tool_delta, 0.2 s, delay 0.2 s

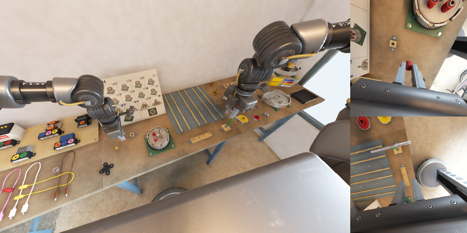R 246 401 336, 1 100 0, 37 0 -93, 18. L -267 523 289, 0 100 0, 38 0 -92, 17. Base. Head -15 51. Camera 643, 0 78 62, 100 0 0

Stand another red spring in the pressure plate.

R500500500500500500500 L613511481500500500493 B500500500
